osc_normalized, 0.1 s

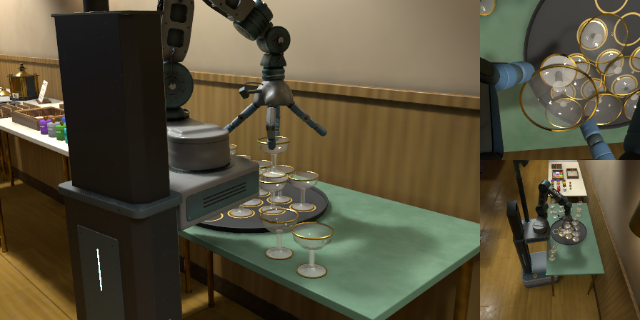R 366 11 929, 0 -1 -100, 87 49 0, 81, tips 0 -51 157, 130 0 132, 0 49 158, -130 0 132. Base. Camera -729 -753 1227, 75 61 -26, 62 -78 -2

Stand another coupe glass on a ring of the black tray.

[-0.009, 0.147, 0.002, 0.006, 0.001, 0.107, 0.17, 0.000, 0.000, 0.000, 0.000, 0.000, 0.000, 0.000, 0.000, 0.000, 0.000, 0.000, 0.000, 0.000, 0.000, 0.000]
